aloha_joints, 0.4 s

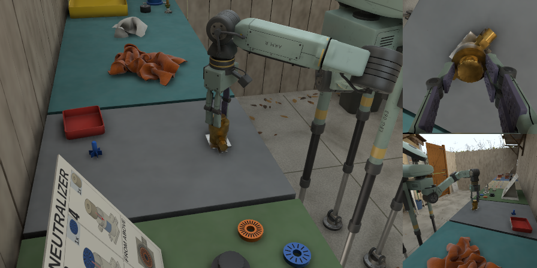R joints -62 115 74 108 61 96 -167, 657 12 938, 0 -1 -100, 89 45 0, 44. Torso joints 549. Base. Camera 1134 805 1484, -39 -74 -55, -89 46 2
[-1.084, 2.006, 1.294, 1.878, 1.068, 1.674, -2.918, 0.37, 0.549, 0.000, 0.000, 0.000]

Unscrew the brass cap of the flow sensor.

[-1.070, 1.952, 1.259, 1.884, 1.112, 1.727, -2.564, 0.37, 0.549, 0.000, 0.000, 0.000]
